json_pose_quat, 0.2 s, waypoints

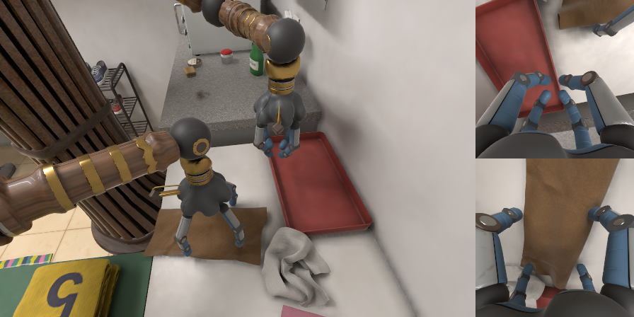R 647 -217 858, 6 -12 -99, 29 95 -10, 165, tips 0 -93 179, 94 1 179, 0 92 179, -92 0 179. L 765 12 966, 4 -8 -100, -57 -82 4, 30, tips 0 25 179, 25 0 178, 0 -25 179, -24 0 178. Base. Camera 834 -444 1419, -26 62 -74, 94 33 -5
{"right": {"position": [0.647, -0.217, 0.858], "rotation": [0.041, 0.144, 0.987, -0.056], "gripper": 0.165, "thumb": [0.000, -0.093, 0.179], "index": [0.094, 0.001, 0.179], "middle": [0.000, 0.092, 0.179], "ring": [-0.092, 0.000, 0.179]}, "left": {"position": [0.765, 0.012, 0.966], "rotation": [0.031, 0.953, -0.301, 0.029], "gripper": 0.030, "thumb": [0.000, 0.025, 0.179], "index": [0.025, 0.000, 0.178], "middle": [0.000, -0.025, 0.179], "ring": [-0.024, 0.000, 0.178]}, "base": [0.000, 0.000, 0.000]}

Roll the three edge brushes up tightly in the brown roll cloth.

{"right": {"position": [0.647, -0.218, 0.859], "rotation": [0.044, 0.144, 0.987, -0.056], "index": [0.094, 0.001, 0.180], "middle": [0.000, 0.093, 0.179]}, "left": {"position": [0.765, 0.012, 0.965], "rotation": [0.034, 0.953, -0.300, 0.030], "index": [0.025, 0.000, 0.179], "ring": [-0.025, 0.000, 0.179]}}
